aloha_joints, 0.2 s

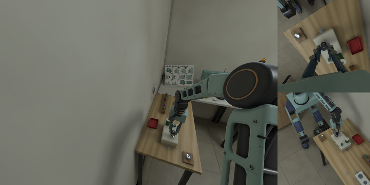R joints 5 33 20 101 -14 49 33, 523 90 120, 1 0 -100, 21 98 0, 24. Torso joints 284. Camera 5 164 703, 81 28 -52, 32 -95 0
[0.086, 0.572, 0.348, 1.754, -0.245, 0.852, 0.584, 0.18, 0.284]

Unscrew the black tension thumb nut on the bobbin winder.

[0.161, 0.594, 0.454, 1.747, -0.332, 0.868, 0.162, 0.12, 0.284]
